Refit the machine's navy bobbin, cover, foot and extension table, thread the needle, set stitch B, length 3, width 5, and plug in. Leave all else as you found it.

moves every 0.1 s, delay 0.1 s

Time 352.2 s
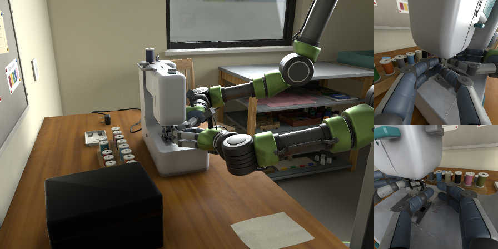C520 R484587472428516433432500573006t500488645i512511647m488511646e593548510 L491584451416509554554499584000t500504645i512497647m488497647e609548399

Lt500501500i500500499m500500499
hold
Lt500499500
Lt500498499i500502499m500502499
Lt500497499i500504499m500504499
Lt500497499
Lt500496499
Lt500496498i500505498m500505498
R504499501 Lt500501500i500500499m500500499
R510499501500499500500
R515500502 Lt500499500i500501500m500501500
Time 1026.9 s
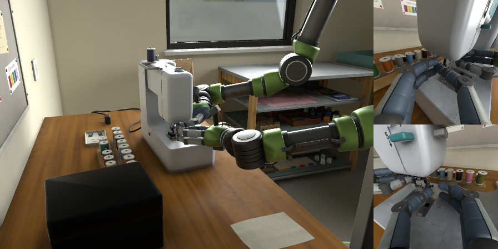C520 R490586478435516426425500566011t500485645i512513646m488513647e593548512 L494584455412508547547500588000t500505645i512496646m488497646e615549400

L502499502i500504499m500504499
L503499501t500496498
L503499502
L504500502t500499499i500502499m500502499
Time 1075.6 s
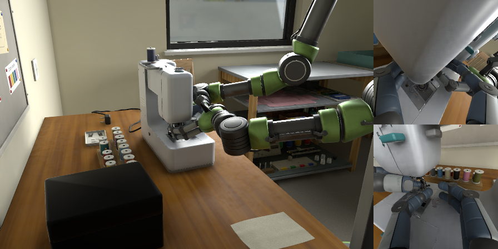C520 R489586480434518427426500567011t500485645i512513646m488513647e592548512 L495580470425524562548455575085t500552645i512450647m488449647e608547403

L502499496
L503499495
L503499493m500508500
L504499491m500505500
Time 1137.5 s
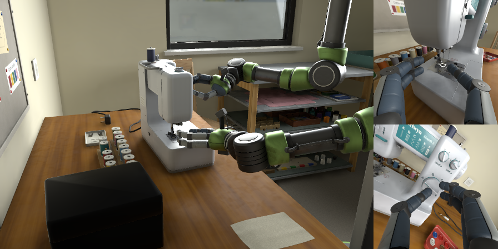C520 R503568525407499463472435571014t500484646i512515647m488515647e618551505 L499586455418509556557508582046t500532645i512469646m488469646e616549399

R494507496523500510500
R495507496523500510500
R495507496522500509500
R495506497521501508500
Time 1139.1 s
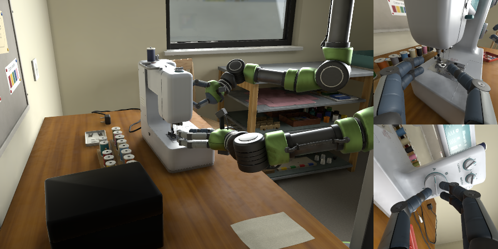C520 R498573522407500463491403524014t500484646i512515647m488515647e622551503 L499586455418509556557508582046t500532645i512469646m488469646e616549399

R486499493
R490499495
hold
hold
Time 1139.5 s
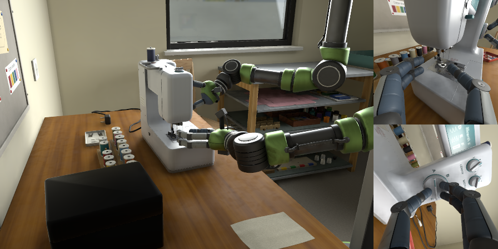C520 R494573521407500463491403524014t500484646i512515647m488515647e620551504 L499586455418509556557508582046t500532645i512469646m488469646e616549399

hold
Rt500504500i500496500m500496500
Rt500505500i500495500m500495500
Rt500505500i500495500m500495500
Rt500505500i500495500m500495500
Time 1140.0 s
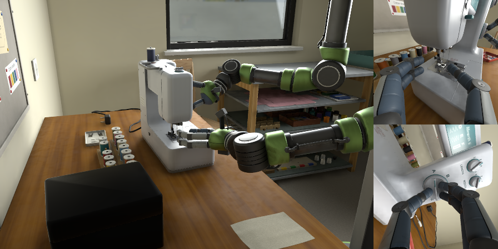C520 R494573520407500463490403524011t500485645i512514647m488514647e620551505 L499586455418509556557508582046t500532645i512469646m488469646e616549399

Rt500505500i500495500m500495500
Rt500505500i500495500m500495500
R500499499498500499500t500502499i500498499m500498499
R500499499489500495500t500505497i500496498m500496498
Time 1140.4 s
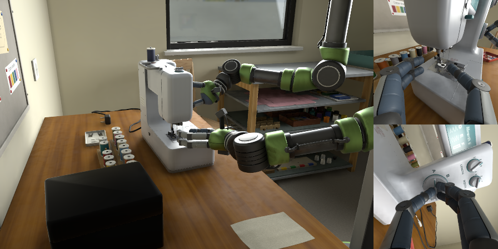C520 R494573521407500463490403524000t500491646i512508647m488508647e620551505 L499586455418509556557508582046t500532645i512469646m488469646e616549399

R500499499477500491500i500497498
R501499499468500487500t500506498i500496498m500495498
R501499500463500485500i500496499m500494498
R500499500461500484500t500504499
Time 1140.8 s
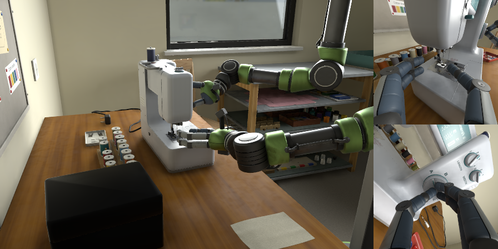C520 R494573520407500463484410541000t500493644i512506646m488509647e618551506 L499586455418509556557508582046t500532645i512469646m488469646e616549399

R500499499460499484500m500492497
R500499499459499484500
R500500499461499484500
R500500499471499488500m500495498
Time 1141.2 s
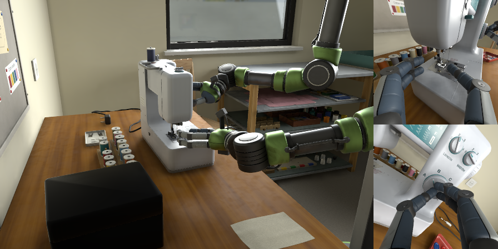C520 R494573521407500463473434570000t500494645i512505646m488508647e613551509 L499586455418509556557508582046t500532645i512469646m488469646e616549399

hold
hold
hold
hold
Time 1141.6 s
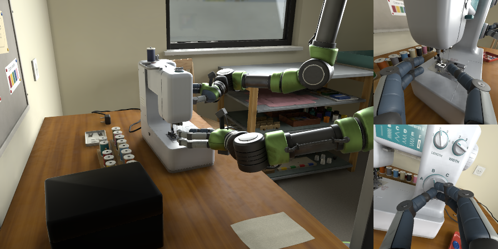C520 R494573521407500463466462586000t500494644i512506646m488507646e611551510 L499586455418509556557509582046t500532645i512469646m488469646e616549399

hold
R499500498t500502499i500498499m500497499
R498500497500501499500t500497500i500503500m500501500
Rt500491501i500508500m500506500
Rt500490501i500509500m500508500
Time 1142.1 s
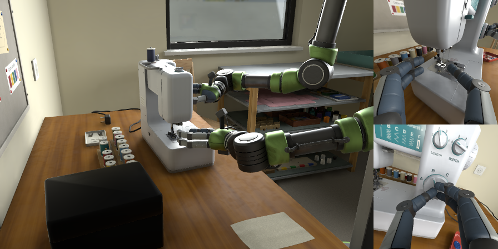C520 R494573521407500463466463586000t500493644i512507646m488508647e611551510 L499586455418509556557509582046t500532645i512469646m488469646e616549399

Rt500491501i500508501m500507500
Rt500493501m500507501
Rt500494502
Ri500503501
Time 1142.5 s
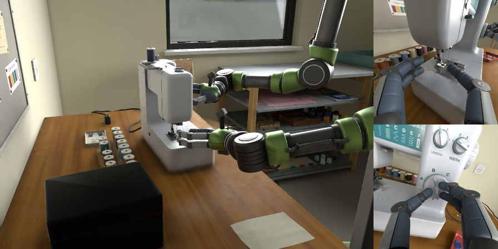C520 R493574520407500463466463586013t500485645i512514646m488515646e611551510 L499586455418509556557509582046t500532645i512469646m488469646e616549399

R500497499
R503491499501500501500t500496501
R507482498
R509466494503500501500i500501500m500499500
R509452491503500501500t500501500i500499500m500498500
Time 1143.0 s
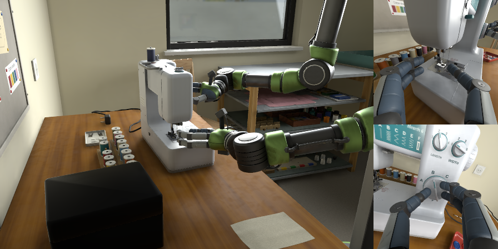C520 R494572520407500463466463586018t500482646i512516647m488517647e612551510 L499586455418509556557508582046t500532645i512469646m488469646e616549399

R506446489504500502500t500502500
R503450489t500503500
R497465489
R491479491501500501500
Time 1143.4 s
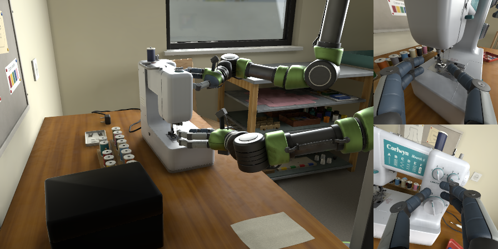C520 R496557518407501464466459585016t500483646i512516647m488516647e615551507 L499586455418509556557508582046t500532645i512469646m488469646e616549399

R490490494
R494495496
hold
hold
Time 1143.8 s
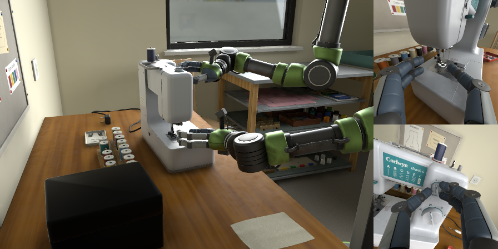C520 R493552516407501464467458585013t500484646i512515647m488513646e614551508 L499586455418509556557508582046t500532645i512469646m488469646e616549399

Rm500504501
hold
Rt500505500i500495500m500499502
Rt500506500m500498502
Rt500506500i500494500m500497501
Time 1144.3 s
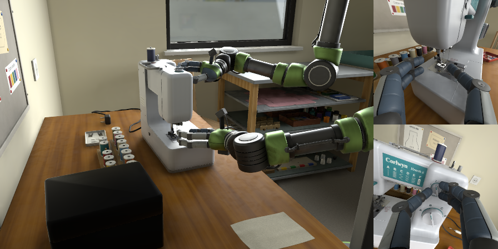C520 R493552515407501464467458585009t500486646i512513647m488511646e614551508 L499586455418509556557508582046t500532645i512469646m488469646e616549399

Rt500503499i500499500m500499500
R499498499t500513494i500490496m500491496
Rt500524486i500482491m500483491
R499498499498499500500t500528484i500478489m500479490
R499498499488499496500t500522487i500480490m500481490
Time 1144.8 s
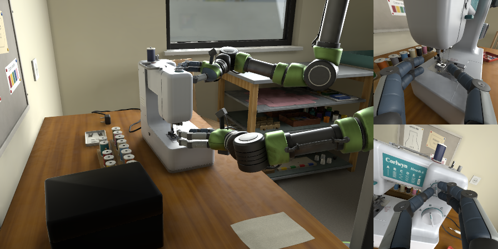C520 R493552516407501464467458585003t500491644i512512647m488510647e614551508 L499586455418509556557509582046t500532645i512469646m488469646e616549399

R499498499477500491500t500522487m500480490
R499498499468500487500t500523487i500479489
R499498499463500485500t500524486i500478489m500479489
R499498499460500484500
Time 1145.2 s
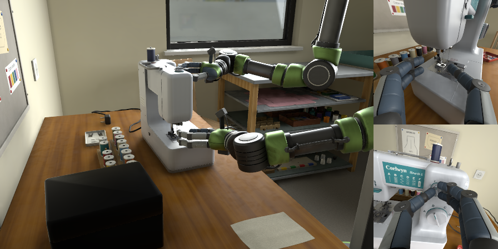C520 R493552516407501463465472589003t500491644i512512647m488511647e614551508 L499586455418509556557509582046t500532645i512469646m488469646e616549399

R499499499460500484500t500525485i500477488m500478488
R499499499459500484500
R499499499461500485500t500526484i500476487m500477488
R499499499471500489500
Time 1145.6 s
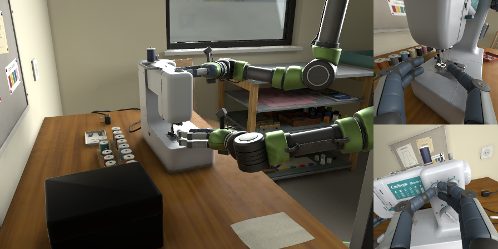C520 R494552515407501463464521591003t500491644i512512647m488511647e613551508 L499586455418509556557509582046t500532645i512469646m488469646e616549399

hold
hold
hold
hold
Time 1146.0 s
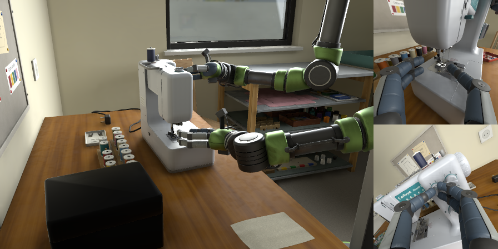C520 R494552516407500464468545583002t500491644i512511647m488511647e614551508 L499586455418509556557509582046t500532645i512469646m488469646e615549399

hold
R497500499499499499500t500523486i500479489m500478488
R496500499t500515492i500485493m500485492
Rt500501499i500496497m500496497
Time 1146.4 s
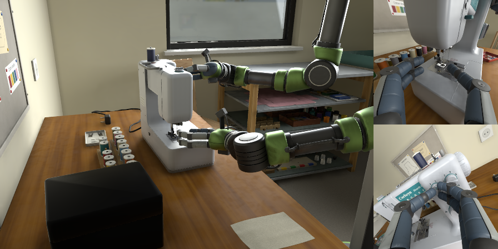C520 R494552516407500463467547582002t500492643i512511647m488511647e614551508 L499586455418509556557509582046t500532645i512469646m488469646e615549399

Rt500492503i500504500m500504500
Rt500491503i500505500m500505500
Rt500490503i500506501m500505501
Rt500492502i500508502m500502500
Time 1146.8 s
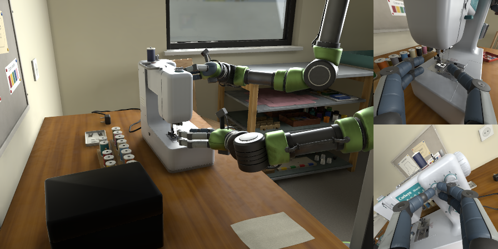C520 R493552516407500463468547582007t500488644i512510645m488513646e614551508 L499586455418509556557509582046t500532645i512469646m488469646e615549399

Rt500498501i500509503
R499500499t500501500i500509503
R504501502502499501500t500503499i500510503
R510501506505499502500t500502499
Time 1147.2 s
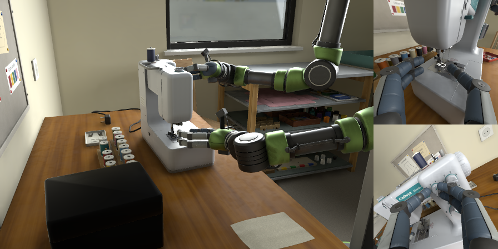C520 R494552515407500463468547582014t500482646i512511645m488515646e614551508 L499586455418509556557509582046t500532645i512469646m488469646e615549399

R510501508514499506500i500511503
R507500509524500510500i500509503
R503499508534500515500
R500499508541500517500
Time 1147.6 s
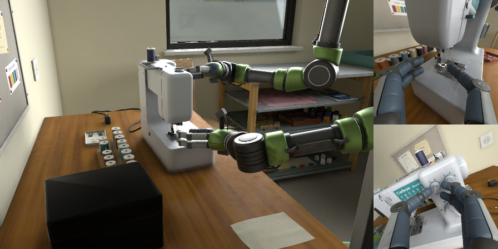C520 R496552517407500463465531588017t500484645i512519647m488515646e614551508 L499586455418509556557508582046t500532645i512469646m488469646e616549399

R498499507545499519500i500502501
R497500508547499519500i500500501
R497499508548499519500i500495499
R498499508548500519500i500494498
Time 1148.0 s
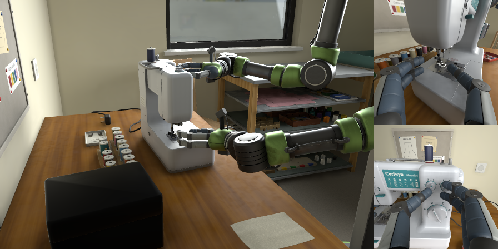C520 R495552520407500463463487592018t500484645i512522649m488515646e612551509 L499586455418509556557508582046t500532645i512469646m488469646e616549399

R498499507547500520500
R498499507547500520500
R498499507547500519500
R498499507545500518500
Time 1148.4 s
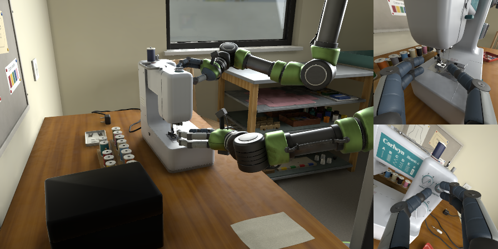C520 R494552523407500463473432568015t500484645i512516647m488515646e612551509 L499586455418509556557508582046t500532645i512469646m488469646e616549399

R497499505540500516500i500499500
R496499504533500514500
R492499500523500510500
R489499497514500506500
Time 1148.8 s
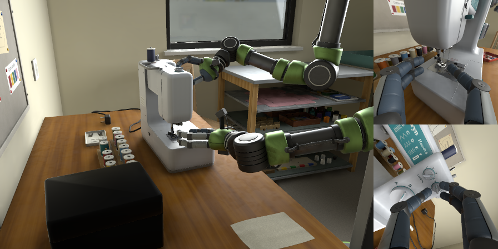C520 R492552524407500462486407533015t500484645i512515647m488515646e614551508 L499586455418509556557508582046t500532645i512469646m488469646e616549399

R490499496
hold
hold
R500499499
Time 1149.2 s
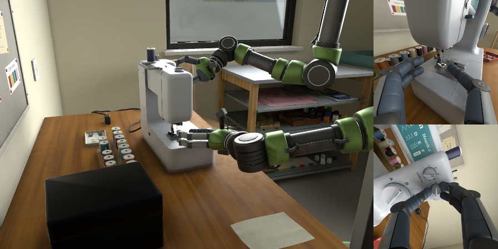C520 R489552524407500462490404525014t500484645i512515647m488515646e614551508 L499586455418509556557508582046t500532645i512469646m488469646e616549399

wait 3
Ri500495500m500496500
hold
Ri500494500m500495500
Rt500505498i500496498m500497499
Rt500517493i500488494m500489495
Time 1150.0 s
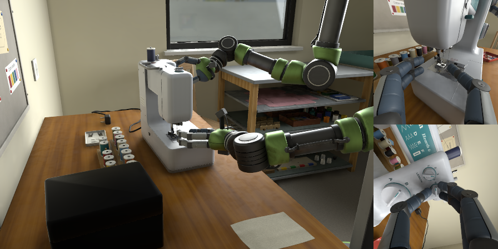C520 R489552524407500462490404525012t500483645i512512647m488512647e614551508 L499586455418509556557508582046t500532645i512469646m488469646e616549399

Rt500523489i500483492m500484492
R501499499498500499500t500518491i500485493m500486493
R501499499487500494500t500518492i500484493m500484493
R501499499474500489500t500518491i500483492m500483492
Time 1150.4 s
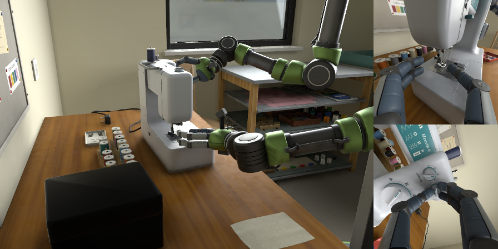C520 R489552523407500462489404526008t500487644i512511647m488512646e614551508 L499586455418509556557508582046t500532645i512469646m488469646e616549399

R501499500464500485500i500482492m500482492
R500499500459500483500t500518491i500482491m500481491
R500500500457500482500i500483492m500482492
R499500500456500481500
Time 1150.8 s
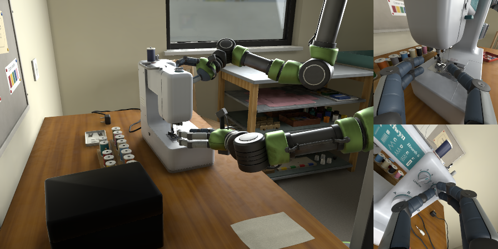C520 R490552523407500463477422558004t500490642i512510646m488512647e611551510 L499586455418509556557509582046t500532645i512469646m488469646e616549399

R499500500456500481500t500518491i500483491m500482491
R499501499456500481500
R499501499456500481500t500519490i500482490m500481490
R499501499456500481500
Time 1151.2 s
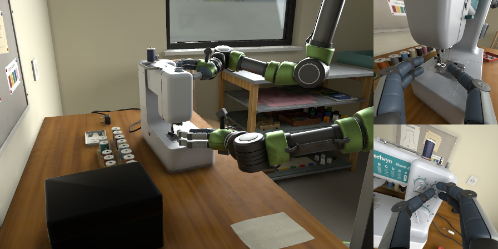C520 R490552524407500463465463586004t500490642i512510646m488512647e608551512 L499586455418509556557508582046t500532645i512469646m488469646e616549399

R499501499455500481500t500521489i500480490m500479490
R499501499455500481500
R499501499455500481500t500522488i500479489m500478489
R499501499456500481500
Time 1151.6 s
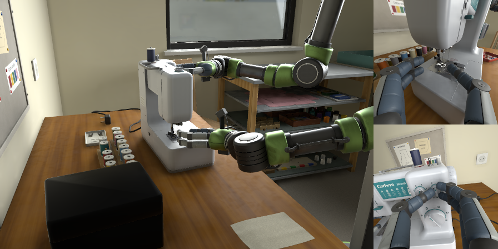C520 R490552524407500463463514592004t500490642i512510646m488512646e607550513 L499586455418509556557509582046t500532645i512469646m488469646e615549399

R499501499456500481500t500523487i500478488m500477488
R499501498456500481500
R499501498455500481500
R499501498455500481500
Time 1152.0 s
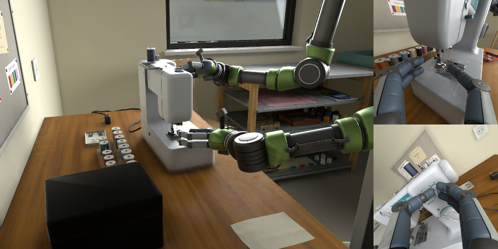C520 R490552524407500463470560574004t500490642i512510646m488512646e608551512 L499586455418509556557509582046t500532645i512469646m488469646e615549399

R500501498455500481500
R500501498455500481500
R500501498456500481500
R500501497458500482500
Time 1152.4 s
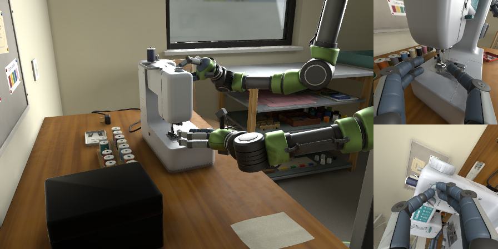C520 R490552524407500463485592537004t500490642i512510646m488512646e612551509 L499586455418509556557509582046t500532645i512469646m488469646e615549399

R500501497469500487500
R500501497481500492500
hold
hold
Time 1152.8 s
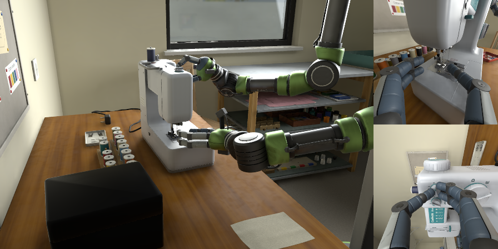C520 R490552524407500463498600506003t500490642i512509646m488512646e616551507 L499586455418509556557509582046t500532645i512469646m488469646e616549399

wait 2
R500500496i500480489m500478489
R501500495501500500500t500517492i500485492m500484492
Rt500504499i500497497m500495497
Rt500495503i500505500m500503500
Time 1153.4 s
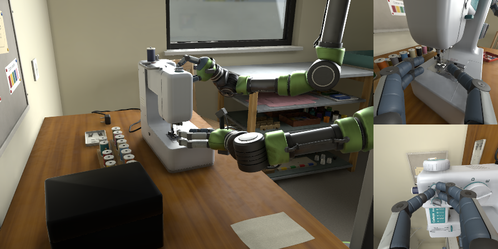C520 R490552524407500463498600504003t500490642i512509646m488512646e616551507 L499586455418509556557509582046t500532645i512469646m488469646e616549399

R501500495501499500500t500493503i500507501m500504500
Rt500492504i500508502m500505501
Rt500493503i500504501m500502500
Rt500496502m500501500
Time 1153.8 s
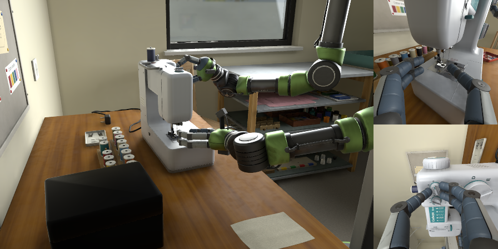C520 R490552523407500462498600505015t500483646i512515646m488515646e616551506 L499586455418509556556508582046t500532645i512469646m488469646e616549399

R502500500t500493501i500504500m500504500
R510500503502500501500t500484500i500512500m500512500
R517500506505500502500t500485499
R521502506513500506500t500494499
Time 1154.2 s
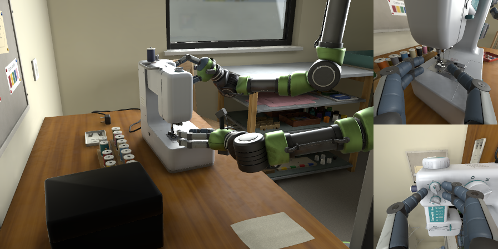C520 R491552523407500462498600506033t500472647i512522647m488522646e617551506 L499586455418509556557508582046t500532645i512469646m488469646e616549399

R520504505522500510500t500501499m500504500
R519507503533500514500t500504499
R518509502541500517500t500503500
R518510502546500519500
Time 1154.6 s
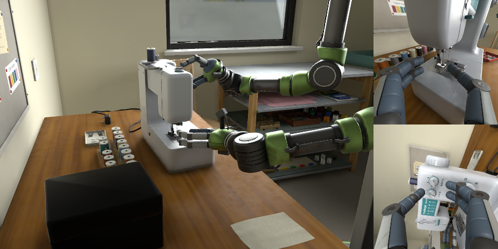C520 R497554525407500463488595530040t500470645i512528647m488528646e618551506 L499586455418509556557508582046t500532645i512469646m488469646e616549399

R518511501548499520500
R518511501547499519500
R517510501544499518500
R515508501537499515500
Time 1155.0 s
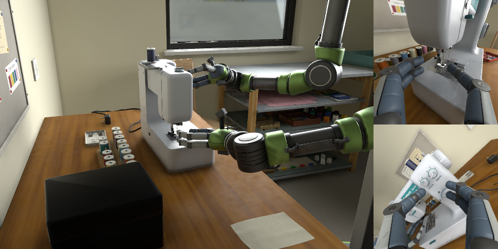C520 R502557525407500463472564571039t500471646i512528647m488528646e616551507 L499586455418509556557508582046t500532645i512469646m488469646e616549399

R512506500529499512500
R508503500518499507500
hold
R502500499
